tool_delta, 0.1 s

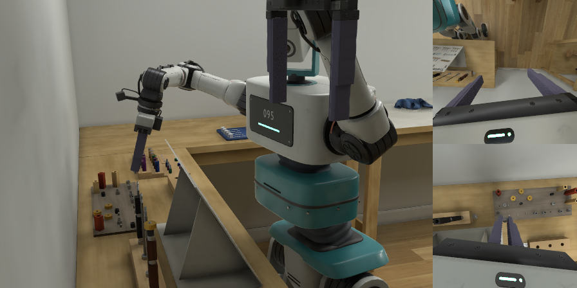R -245 446 1395, -27 96 0, -3 -1 100, 14. L 116 126 660, 0 100 0, 42 0 -91, 128. Base. Camera 635, -1 27 96, 100 2 0

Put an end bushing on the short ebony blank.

R495452474503500494486 L500500500500500500500 B500500500
